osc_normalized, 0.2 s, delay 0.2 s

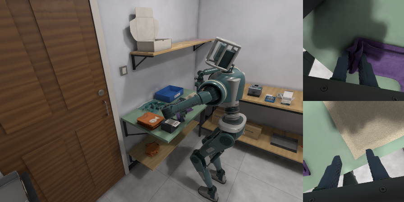R 371 -341 133, 1 0 -100, -29 -96 0, 46. L 328 124 15, 7 -8 -99, 64 -76 10, 19. Base. Camera -264 1176 806, 60 -67 -43, -76 -65 -7

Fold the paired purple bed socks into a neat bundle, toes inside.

[0.000, 0.000, 0.000, 0.000, 0.000, 0.000, 0.16, 0.003, -0.003, -0.001, 0.000, 0.000, 0.000, 0.99, 0.000, 0.000, 0.000]
